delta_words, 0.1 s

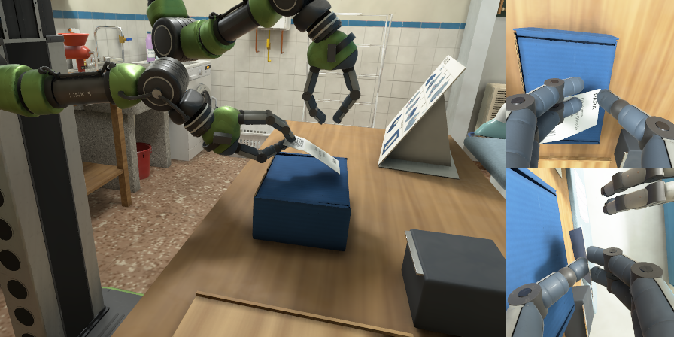R 65 197 649, 99 12 8, 13 -99 -8, 0, tips 0 -8 145, 12 4 147, -12 6 146. L 154 163 704, 6 100 -3, 98 -6 -21, 13, tips 0 16 146, 12 -14 146, -12 -14 147. Base. Camera 1206, 1 37 93, 100 -3 0

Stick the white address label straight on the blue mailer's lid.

R left 2 down 22 tipaway 3 tipleft 7t500509496i500492496m500492496 L right 12 down 18 near 36 tipleft 1 open 1t500500500i500500500m500499500 B500500500
